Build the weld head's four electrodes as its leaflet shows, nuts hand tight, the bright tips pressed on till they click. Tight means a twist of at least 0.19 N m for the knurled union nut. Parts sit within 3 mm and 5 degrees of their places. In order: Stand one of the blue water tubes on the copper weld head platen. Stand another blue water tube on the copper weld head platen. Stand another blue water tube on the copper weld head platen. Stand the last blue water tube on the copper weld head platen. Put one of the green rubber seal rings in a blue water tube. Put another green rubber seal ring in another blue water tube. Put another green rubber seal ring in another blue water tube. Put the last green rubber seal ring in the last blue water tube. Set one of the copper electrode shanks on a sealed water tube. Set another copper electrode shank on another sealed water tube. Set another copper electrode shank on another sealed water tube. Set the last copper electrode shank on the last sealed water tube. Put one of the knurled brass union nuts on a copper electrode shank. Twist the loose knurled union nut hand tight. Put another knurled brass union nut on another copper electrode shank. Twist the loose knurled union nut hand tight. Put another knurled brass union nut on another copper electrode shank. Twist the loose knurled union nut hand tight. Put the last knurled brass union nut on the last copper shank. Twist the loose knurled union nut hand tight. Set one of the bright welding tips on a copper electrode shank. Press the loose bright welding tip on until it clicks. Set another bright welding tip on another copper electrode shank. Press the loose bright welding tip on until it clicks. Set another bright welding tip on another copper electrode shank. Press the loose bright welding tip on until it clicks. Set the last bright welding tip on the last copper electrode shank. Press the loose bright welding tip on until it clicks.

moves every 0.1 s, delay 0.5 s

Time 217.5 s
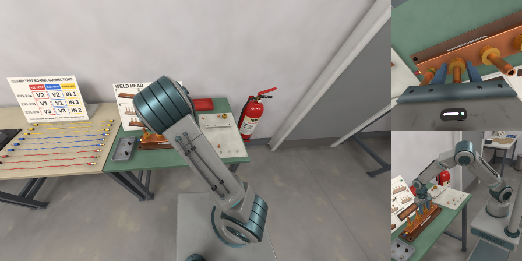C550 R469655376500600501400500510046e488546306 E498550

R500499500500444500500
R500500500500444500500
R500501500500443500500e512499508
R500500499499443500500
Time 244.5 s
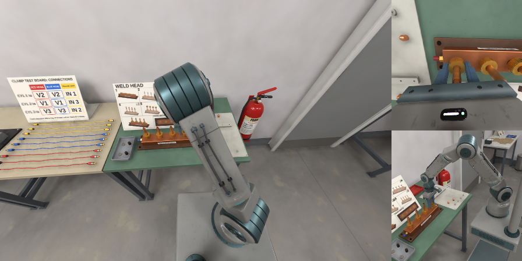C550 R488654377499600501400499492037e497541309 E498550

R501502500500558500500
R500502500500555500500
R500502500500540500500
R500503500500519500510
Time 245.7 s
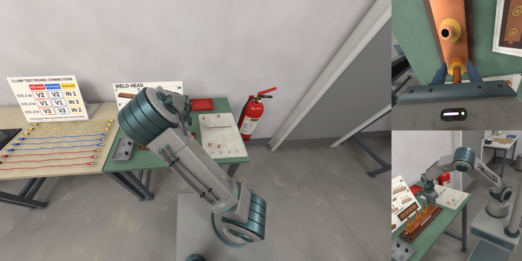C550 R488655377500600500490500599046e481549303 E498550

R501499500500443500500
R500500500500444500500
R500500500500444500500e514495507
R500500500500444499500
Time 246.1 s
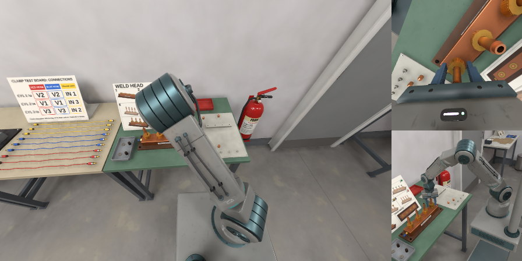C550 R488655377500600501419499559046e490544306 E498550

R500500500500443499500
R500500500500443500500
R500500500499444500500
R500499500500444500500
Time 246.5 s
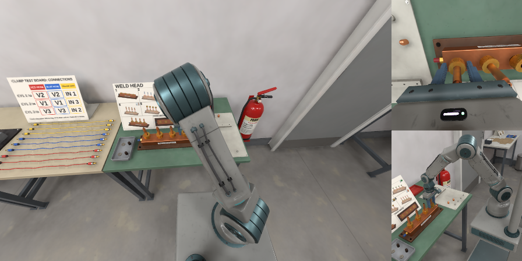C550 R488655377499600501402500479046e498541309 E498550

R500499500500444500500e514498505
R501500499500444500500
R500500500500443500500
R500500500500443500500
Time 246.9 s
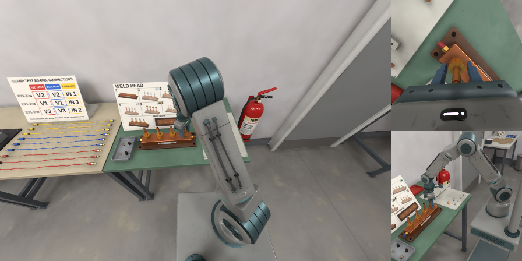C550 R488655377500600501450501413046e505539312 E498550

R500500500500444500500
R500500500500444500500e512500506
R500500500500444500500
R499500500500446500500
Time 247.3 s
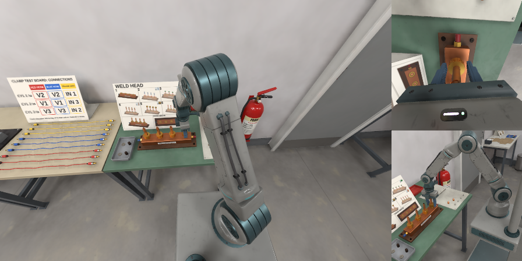C550 R488655377500600501531501405046e511538315 E498550

R500500500500461500500
R500499500500481500460
R500500499500513500460
R500500500500542500460
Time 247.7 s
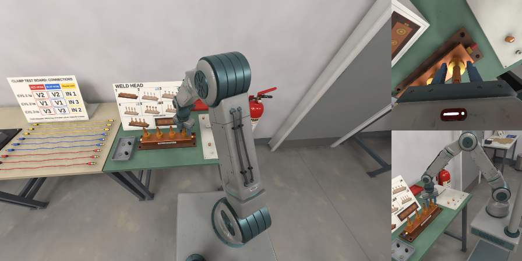C550 R488655377500600501591500459046e518538318 E498550

R500500500500555500490e484499492
R500500500500557500490
R500500500500557500490
R500500500500557500500
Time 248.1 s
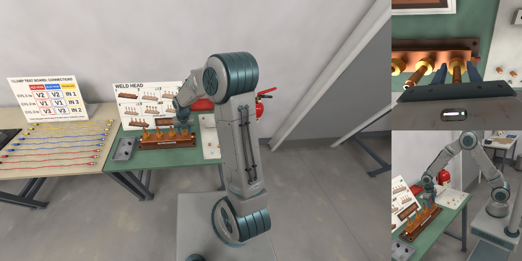C550 R488655377500600501599500513037e521538320 E498550

R500500500500556500500
R500500500500556500500e483501492
R501500500501557500500
R501500500501557500500
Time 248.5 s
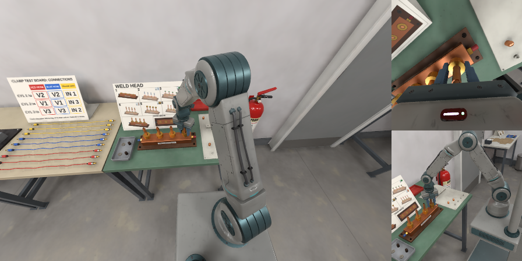C550 R488655377500600500585500447037e516538318 E498550

R501500500500556500500
R501500500500556500500
R501500500500557500500e482504491
R501500499500557500500
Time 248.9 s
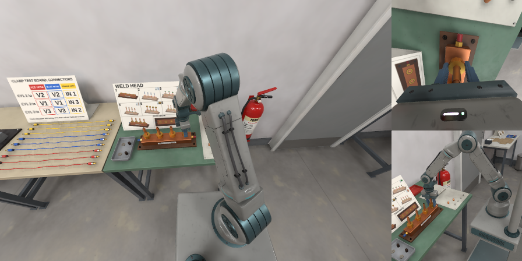C550 R488655377500600500507500400037e508539314 E498550

R501500499500557500500
R501500499500556500500
R501500499500556500500
R501500499500557500500e479508492
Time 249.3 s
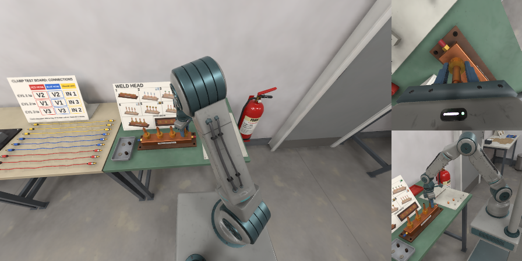C550 R488655377500600500439500421037e504539312 E498550

R501500499500557500500
R500500499500557500500
R500500500500556500500
R501500500500556500500
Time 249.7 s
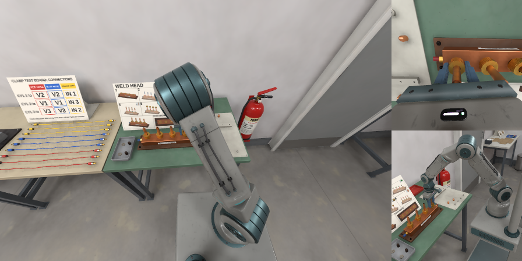C550 R488655377500600500400500493037e497541309 E498550

R501500500500557500500e478514491
R501500500500553500500
R500500500500533499500
R500500500500512499500
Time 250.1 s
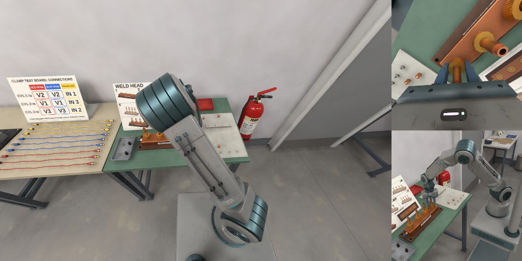C550 R488655377499600500428499570037e488545305 E498550

hold
hold
R500500500500477500510
R500500500500453500509
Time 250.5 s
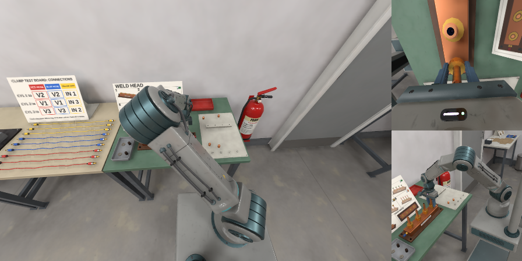C550 R488655377499600500502500600037e480550302 E498550

R501500500500444500500
R501500500500444500500e519488507
R500500500500443500500
R500500500500443500500
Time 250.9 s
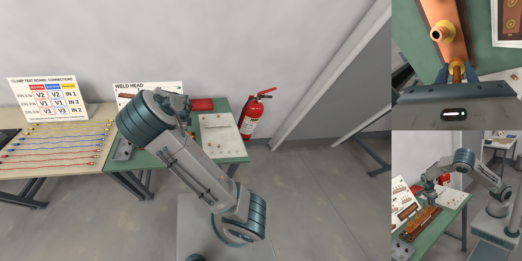C550 R488655377500600500512500599037e479551302 E498550

R500499500500444500500
R500499500500444500500e516493506
R500500500500443500500
R500500500500443500500
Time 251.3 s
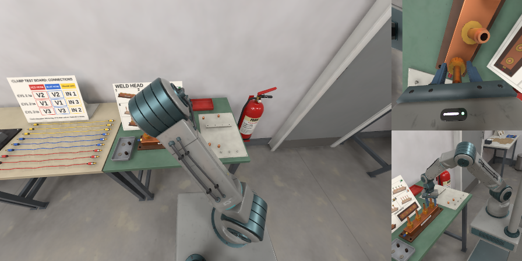C550 R488655377500600500442500581046e487546305 E498550

R501500500500444499500
R500500500500444499500
R499500499499443500500
R500500500499443500500e514497507
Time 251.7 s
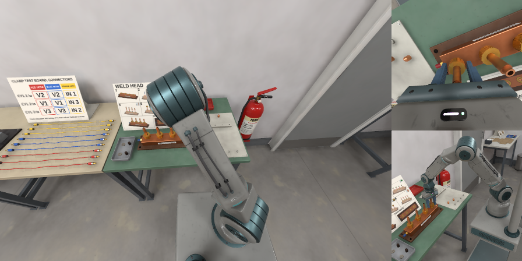C550 R488655377500600501401500511046e495542308 E498550

R501499500500444500500
R500499500500444500500
R500500500500444500500
R500500500500444500500
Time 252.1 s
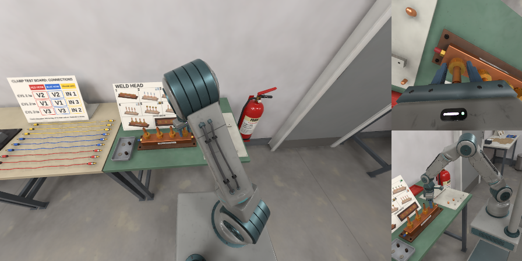C550 R488655377500600501433501426046e504539312 E498550

R500500499500443500500e513499506
R500500500500443500500
R500500500500444500500
R500500500500444500500
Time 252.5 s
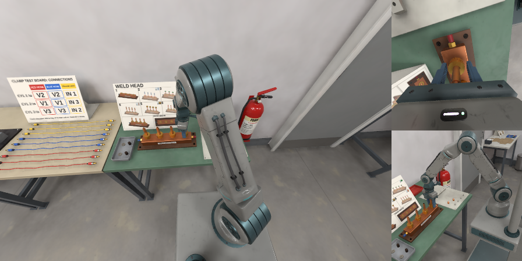C550 R488655377500600500510500401046e511538315 E498550

R500500500500443500500
R500500500500447500500e512502506
R500500500500464500500
R500500500500487500460
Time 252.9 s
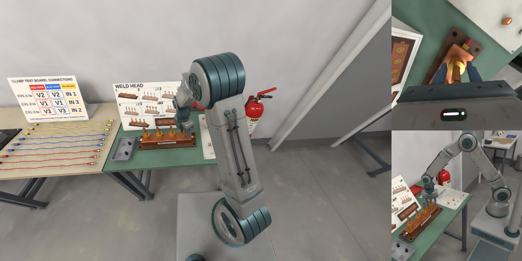C550 R488656377500600501581500441046e517538318 E498550

R500500500500518500460
R500500500500543500460
R500500500500554500490
R500500500500557501490
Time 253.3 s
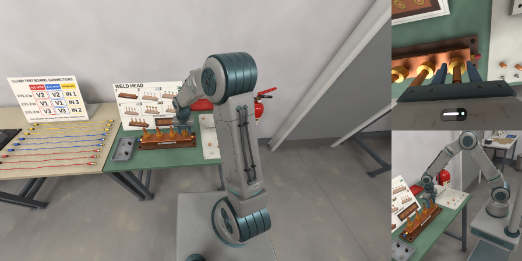C550 R488655377500600501599500516046e522538320 E498550

R500500500500557500490e483500492
R500500500500557500490
R500500500500557500490
R500500500500557500500
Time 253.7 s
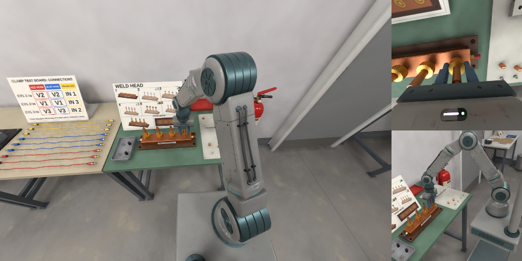C550 R488655377500600501600500491036e520538319 E498550

R500500500500556500500
R500500500500556500500e483502492
R501500500500556500500
R501500500500557500500
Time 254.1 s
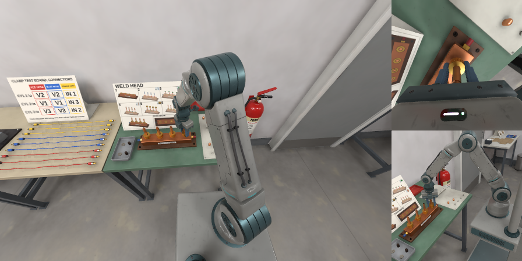C550 R488655377500600500551500414035e512538316 E498550

R501500500500557500500
R501500500500557500500e482504492
R500500500501556500500
R500500500501556500500
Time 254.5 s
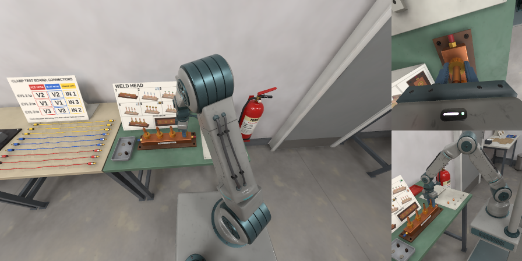C550 R488655377500600500481500402035e507539314 E498550

R501500500500557500500
R501500500500557500500
R501500500500556500500e479509491
R501500500500556500500
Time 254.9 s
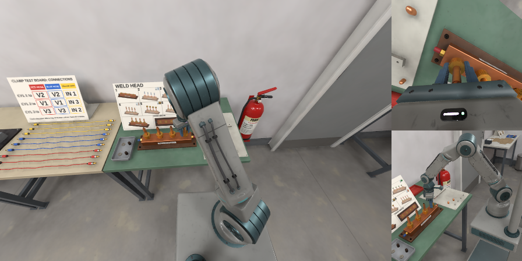C550 R488656377500600500409500458035e499541310 E498550

R500500500500557500500
R500500500501557500500
R501500500501556500500
R501500500500556500500e478514492
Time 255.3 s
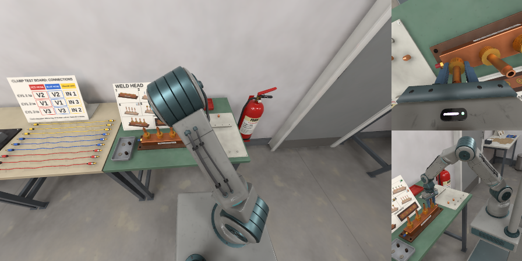C550 R488656377500600500404500529035e493543308 E498550

R501500500500557500500
R501500500501554500500
R501499500501539499500
R501499500500519499511
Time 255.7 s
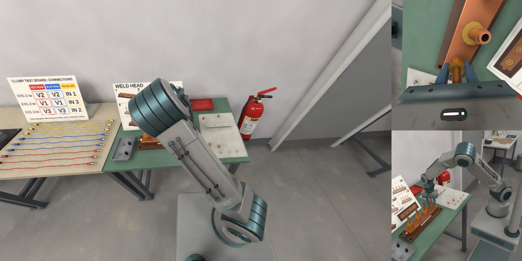C550 R488656377499600500458500591035e485547304 E498550

R501499500500487500500
R500500500500459500500
R500500500500445499500e516487505
R500500500500443499500
